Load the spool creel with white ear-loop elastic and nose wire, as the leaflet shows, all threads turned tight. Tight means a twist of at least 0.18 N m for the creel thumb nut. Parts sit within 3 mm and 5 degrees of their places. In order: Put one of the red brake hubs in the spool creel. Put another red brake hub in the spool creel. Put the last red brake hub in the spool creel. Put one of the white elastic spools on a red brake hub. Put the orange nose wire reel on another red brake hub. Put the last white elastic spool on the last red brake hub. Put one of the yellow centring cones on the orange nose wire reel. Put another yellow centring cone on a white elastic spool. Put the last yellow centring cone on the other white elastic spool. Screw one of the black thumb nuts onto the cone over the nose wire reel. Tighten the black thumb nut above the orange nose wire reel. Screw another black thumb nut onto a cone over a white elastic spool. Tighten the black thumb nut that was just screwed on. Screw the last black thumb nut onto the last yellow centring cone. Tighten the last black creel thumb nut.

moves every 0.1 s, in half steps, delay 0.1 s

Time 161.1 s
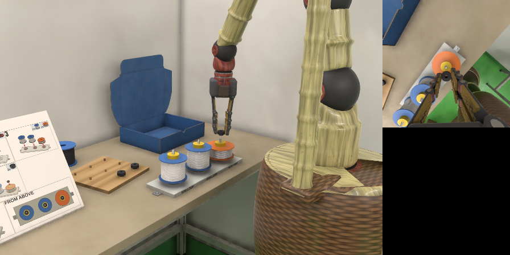C518 R527616605500600500600500504026e561464549

hold
hold
hold
hold
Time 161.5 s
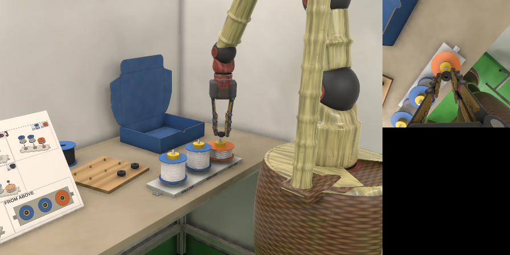C518 R527617605500600500600500504026e561464550

hold
hold
R500498498
hold
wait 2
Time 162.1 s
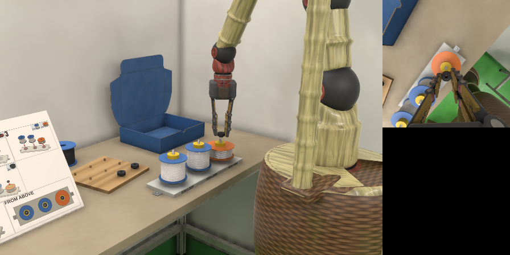C518 R527617605500600500600500504026e561465550

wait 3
R500498502
R501498506
R502498508
R502500508
R502500508
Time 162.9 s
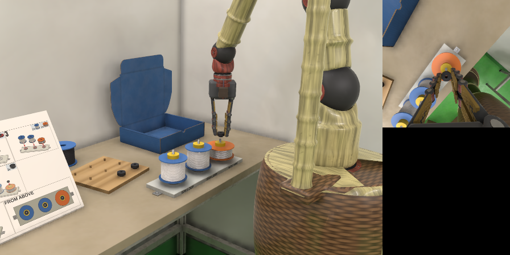C518 R527617606500600500600500504026e561465551

R502500510
R502500510
R502502508
R501504504
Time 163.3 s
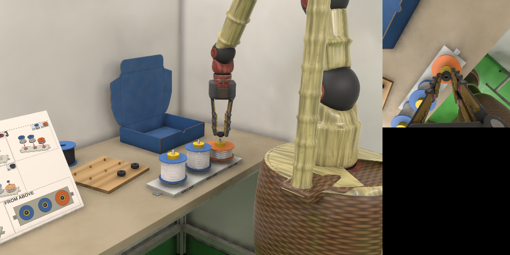C518 R527618608500600500600500504026e560466552

R500506502
R502506500
R502508498
R502508498
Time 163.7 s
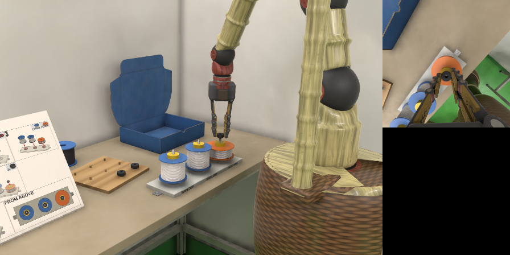C518 R526620609500600500600500504026e560467554

R502508498
R502508500
R502508500
R502506500
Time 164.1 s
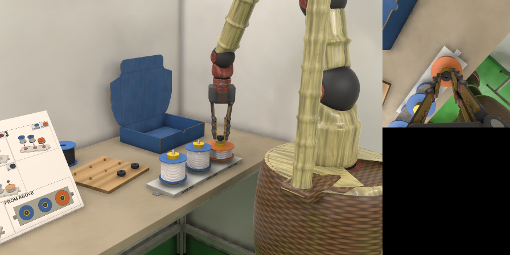C518 R526622609500600500600500504026e559468555

R502496500
hold
hold
R502496498
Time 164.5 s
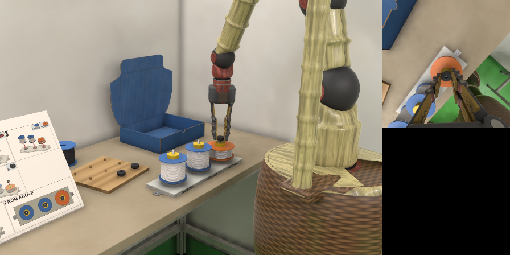C518 R526622609500600500600500504026e559468555

hold
hold
R502496498500548500500
R502498498500594500500
R502498498500618500500
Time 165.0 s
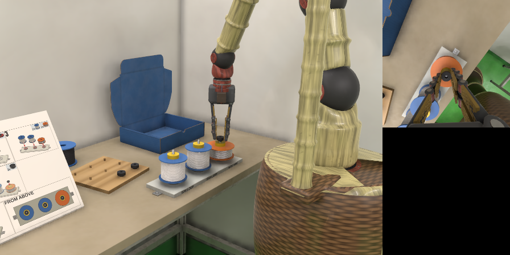C518 R526622609500600500599500483026e559468555

R502498498500618500500
R500498498500618500500
R500498498500618500500
R500498498500618500500
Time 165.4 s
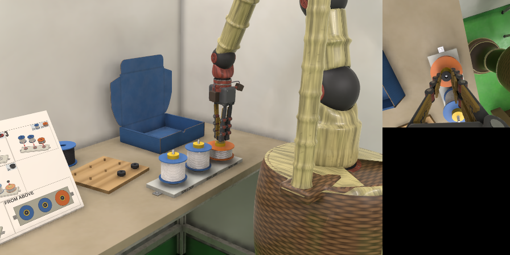C518 R527622609500600500554500416026e559468555

R500498498500618500500
R500498498500620500500
R500498498498620500500
R500498498498618500500
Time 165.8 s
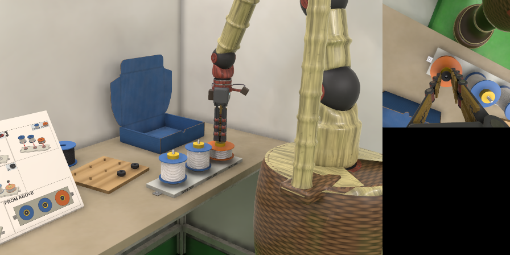C518 R527622609500600500473500404026e559468555

R500498500500618500500
R500498500500618500500
R500498500500620500500
R500498500500620500500
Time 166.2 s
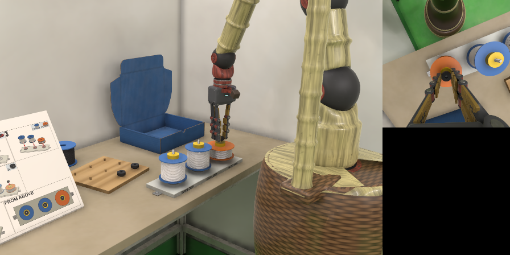C518 R527622608500600500411500455026e559468555

R500498500500618500500
R500498500500618500500
R500498500500618500500
R500498500500620500500
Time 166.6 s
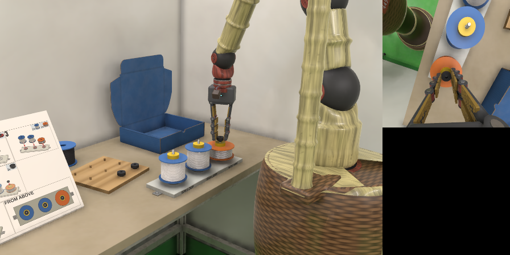C518 R527622608500600500407500536026e559469555

R500498500498620500500
R500498500498618500500
R500498500500618498500
R500498500500618498500
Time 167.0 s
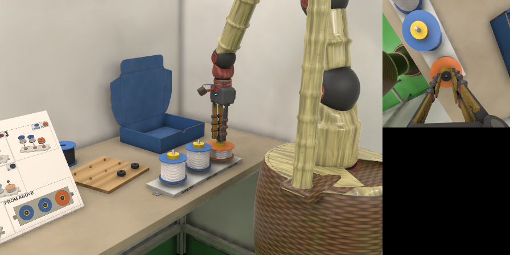C518 R526622608499600500464500593026e559469555

R502498500500620500500
R502498500500620500500
R502498500500612500511
R502498500500572500500
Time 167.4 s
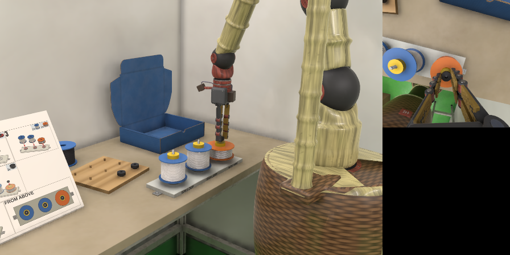C518 R526622609500600500546500589026e559469555

hold
R502498500500504500500
hold
hold
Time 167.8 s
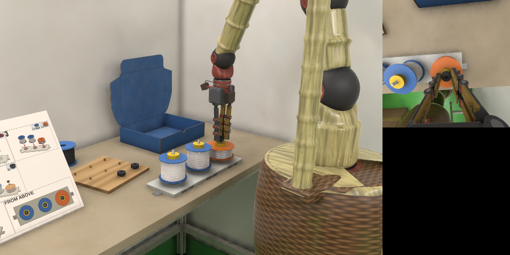C518 R526622609500600500564500577032e559469555

R502496498
hold
R502496498500492500500
R502496498500454500500
R502498500500412500500
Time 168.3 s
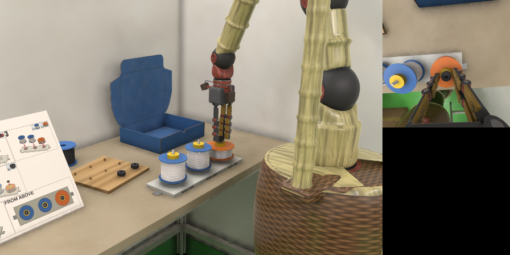C518 R526622609500600500562500578037e559469555

R502498500500386502500
R502498500500382502500
R502496498500382502500
R502496498500382500500
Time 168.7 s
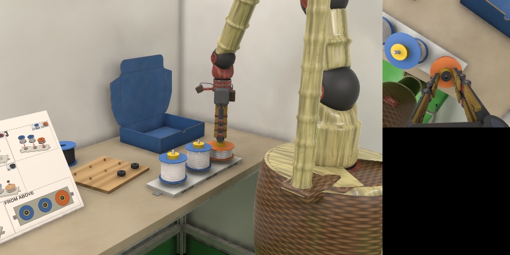C518 R526623609500600500497500600037e559469555

R502496500500380500500
R502498500500380500500e494502510
R502498500500382502500
R502496498500382502500
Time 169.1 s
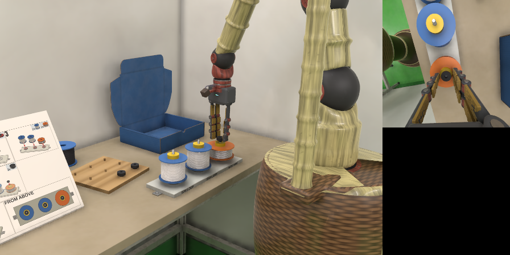C518 R526622609500600500424500564037e559469555

R502498498500382500500
R502496498500380500500
R502498500500380500500
R502496500500382502500
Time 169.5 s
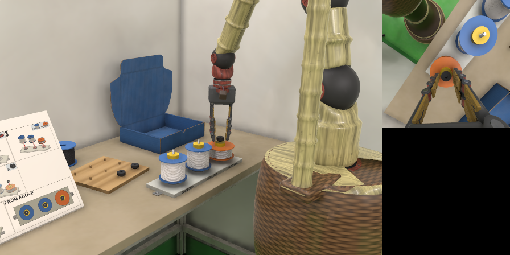C518 R526622608500600500401500486037e559469555

R502498500500382502500
R502496500500382502500
R502498500500382500500
R500496500500382500500
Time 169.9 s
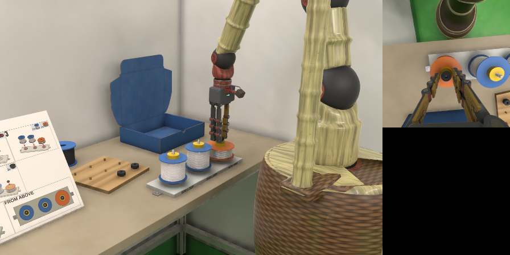C518 R527622608500600500444499417037e559469555

R500498498500380500500
R500496500500380502500
R502496500500382502500
R502496500500382502500
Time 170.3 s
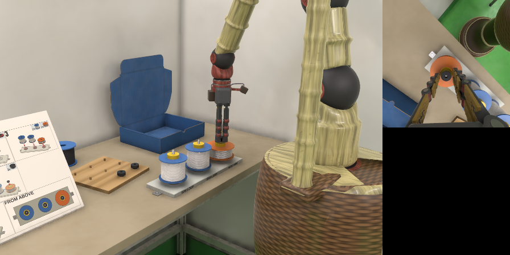C518 R526623608500600499524499403037e559469555

R502498498500382502500
R502498498500382502500
R502496500502382502500
R502496500502388502500
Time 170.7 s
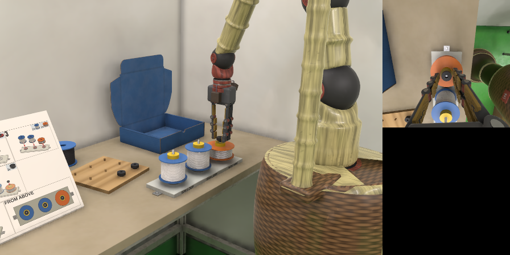C518 R526622609500600499588500452037e559469555

R502498498500428500500
R502498498500470500500
R502498498
R502496498500500500478
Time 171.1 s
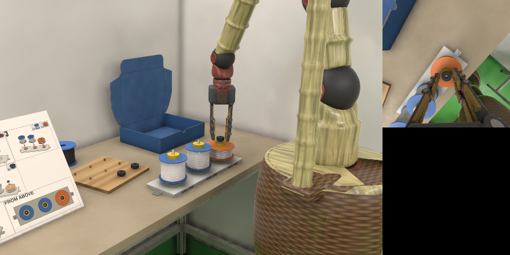C518 R526622609500600500600500504037e559469555

hold
R502498500
hold
hold
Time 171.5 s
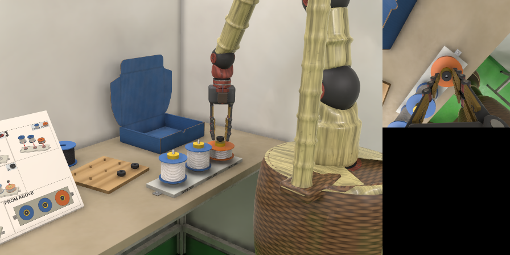C518 R526622609500600500600500504033e559469555

hold
hold
hold
hold
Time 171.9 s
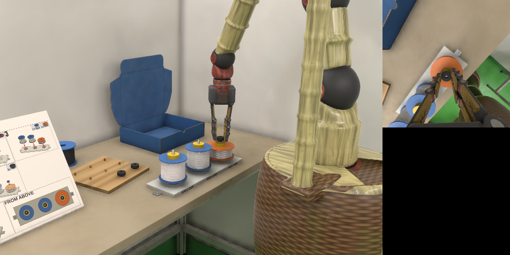C518 R526623609500600500600500504026e559469555

hold
R502496498500548500500
R502496498500594500500
R502496498500618500500
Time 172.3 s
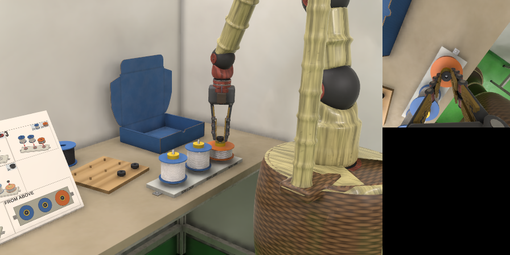C518 R526623609500600500599500483026e559469555

R502496498500618500500
R502496498500618500500
R502496498500618500500
R502496498500618498500
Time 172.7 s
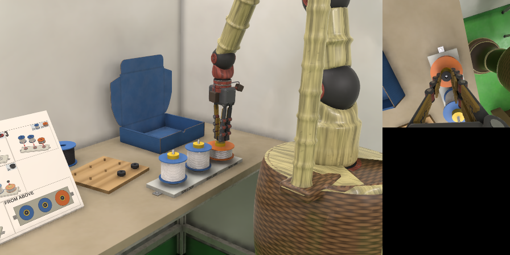C518 R527623609500600500554500416026e559469555

R500496498500618498500
R500496498500620500500
R500496498500620500500
R500496498500620500500
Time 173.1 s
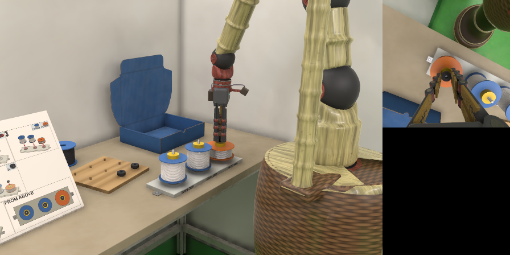C518 R527623609500600500473500404026e559469554

R500496498500618500500
R500496498500618500500
R500496498500618500500
R500496498500620500500
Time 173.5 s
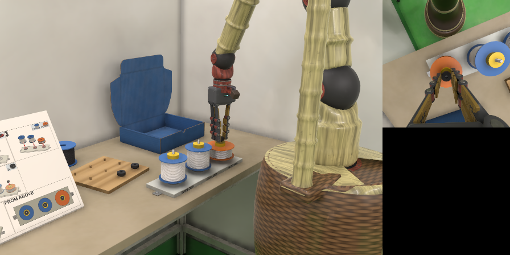C518 R527623609500600500411500455026e559469555

R500496498500620500500
R500496500500620500500
R500496500500618500500
R500496500500618500500
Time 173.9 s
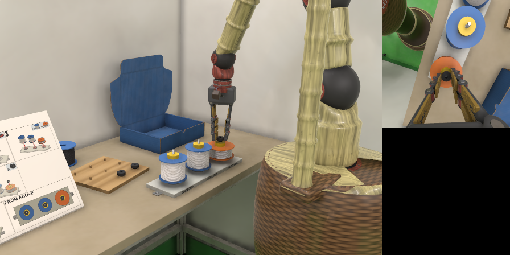C518 R527623608500600500407500536026e559469555

R500496500500618498500
R500496500500620498500
R500496500500620498500
R500496500500620500500
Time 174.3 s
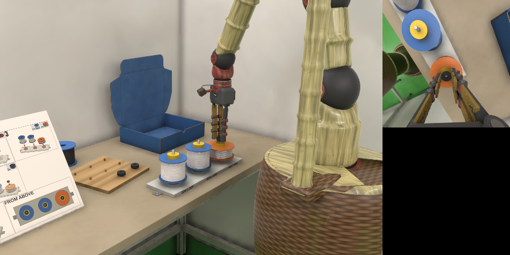C518 R527623608500600500465500594026e559469555

R500496500500618500500
R500496500500618500500
R500496500500612500511
R502496500500572500500
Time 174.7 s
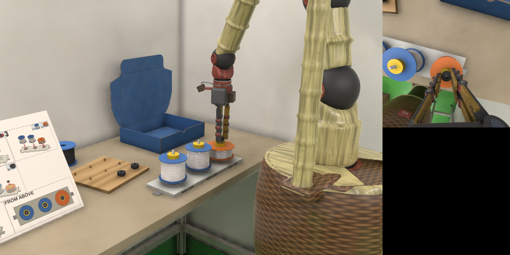C518 R526623608500600500545500589026e559469554

R502496500500530500500
hold
hold
hold
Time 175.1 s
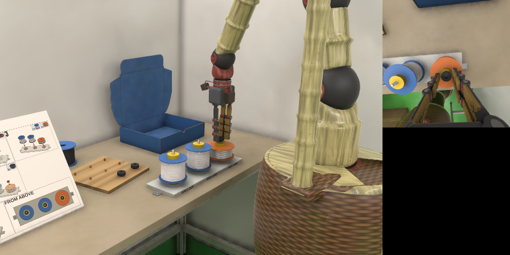C518 R526623609500600500564500577037e559469554

R502498498500492500500
R502498498500452500500
R502498498500410500500
R502496500500386500500
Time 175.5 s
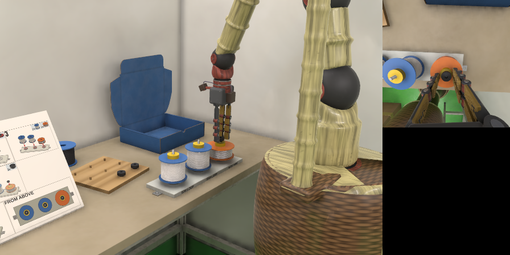C518 R526623608500600500546500589037e559469554

R502496500500382502500
R502496500500382502500
R502498498500382500500
R502498498500382500500
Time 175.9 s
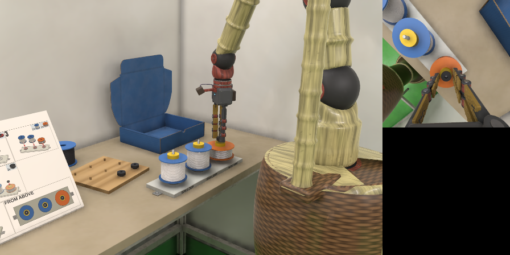C518 R526623609500600500466500594037e559469554

R502498500500382500500
R502496500500382502500
R502496500500380502500
R502496498500380500500
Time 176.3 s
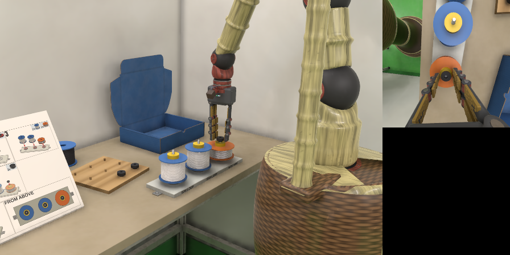C518 R526623609500600500408500538037e559469554

R502498500500382500500
R500498500500382500500
R502498500500382500500
R502496498500380500500
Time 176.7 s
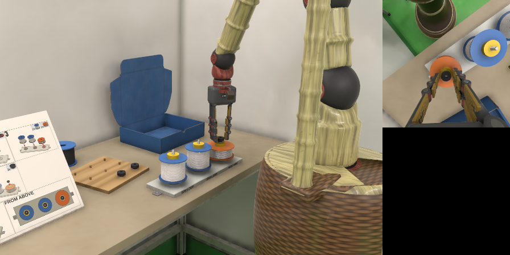C518 R526623609500600500410500457037e559470554

R502496498500380502500
R502496500500382502500
R502498500500382502500
R502498500500382500500
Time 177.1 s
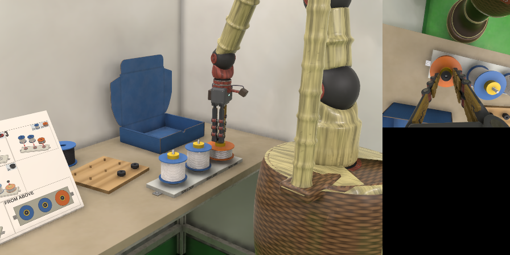C518 R526623609500600500472500404037e559470554

R502498498500382500500
R502496498500382500500
R502496498500380502500
R502496500500380502500
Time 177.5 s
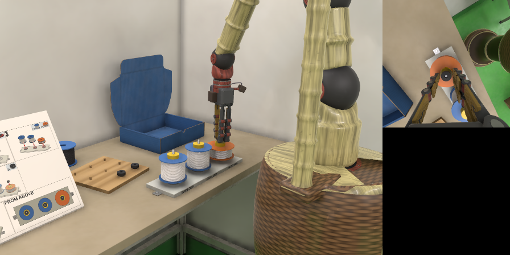C518 R526623608500600500552499415037e559470554

R502498500500382502500
R502498500500382502500
R502498500500390502500
R502496500500428500500
